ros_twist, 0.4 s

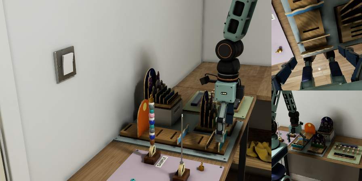R 341 -22 62, 0 0 -100, 6 -100 0, 138. Camera 89 1000 561, 47 -82 -32, -87 -49 -3

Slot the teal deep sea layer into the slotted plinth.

twist: {linear: {x: -0.001, y: -0.001, z: -0.018}, angular: {x: 0.00, y: 0.00, z: 0.00}}
gripper: {position: 0.138}
